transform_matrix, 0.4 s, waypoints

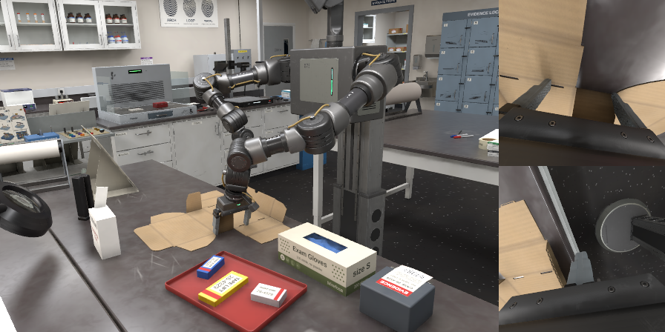R 366 -200 41, 4 3 -100, -100 -2 -4, 0. L 588 79 17, 0 -30 -95, 100 1 0, 110. Base. Camera 1174 1160 582, -50 -82 -28, -84 53 -4
right matrix: 0.019 -0.999 0.043 0.366 -0.999 -0.018 0.030 -0.200 -0.029 -0.044 -0.999 0.041; gripper: 0.000
left matrix: -0.013 1.000 0.003 0.588 0.955 0.013 -0.297 0.079 -0.297 -0.001 -0.955 0.017; gripper: 0.110
base: 0.000 0.000 0.000

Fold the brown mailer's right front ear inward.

right matrix: 0.015 -1.000 0.022 0.376 -1.000 -0.014 0.019 -0.204 -0.018 -0.023 -1.000 0.022; gripper: 0.001
left matrix: 0.001 1.000 -0.001 0.587 0.955 -0.001 -0.296 0.081 -0.296 -0.001 -0.955 0.012
